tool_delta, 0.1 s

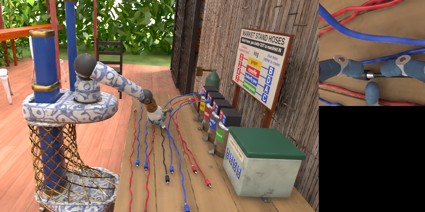R 58 586 1254, 39 79 48, -50 62 -61, 24, tips 0 -20 133, 18 10 133, -17 10 132. Base. Camera 606, 3 36 93, 100 -7 0

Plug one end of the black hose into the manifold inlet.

R500504506501507507501t500500500i500500500m500500500 B500500500
